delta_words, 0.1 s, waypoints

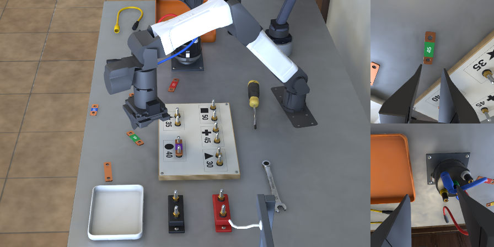R 36 876 1715, -6 100 -6, 22 -5 -97, 75. L -113 977 1264, 0 100 -4, 88 2 48, 33. Camera 1033, 0 61 79, 100 0 0

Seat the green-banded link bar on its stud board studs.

R down 1 tipaway 0 L left 16 down 26 away 7 tipaway 2 ccw 6 tipleft 1
